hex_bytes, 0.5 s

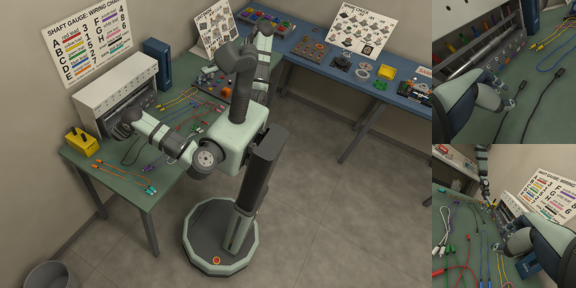R 18 1004 1189, -26 91 -33, -92 -33 -21, 14, tips 13 21 105, 13 58 105, 6 36 62, -8 34 55. L -316 1178 976, 37 90 23, 53 0 -85, 14, tips 12 -21 105, 13 -58 105, 5 -36 62, -8 -34 55. Base. Camera 2106, 7 79 62, 100 -8 0

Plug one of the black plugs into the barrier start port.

7F97FA7FF800800800D348008008008008008008008008008008008008447978CAA0F8D7430D4D800800800800800800800800800800800800800800800
